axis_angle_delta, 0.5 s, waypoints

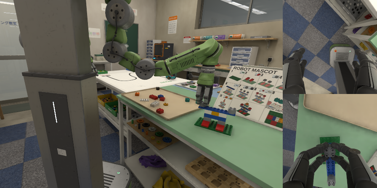R 123 -610 113, 0 0 -100, 93 -36 0, 4, tips 19 -10 145, 18 10 145, -18 10 145, -18 -11 146. L 396 230 157, 0 0 -100, 0 -100 0, 126, tips 18 74 147, 18 -74 147, -18 -74 147, -18 74 147. Base. Camera -630 -495 369, 92 25 -30, 27 -96 1

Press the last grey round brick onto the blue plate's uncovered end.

right position: 0.1 0.3 -1.0; gripper: 0.1; thumb: -0.1 0.6 -0.3; index: 0.0 -1.0 -0.4; middle: 0.0 -1.1 -0.5; ring: 0.0 1.2 -0.6
left position: 0.0 0.0 0.0
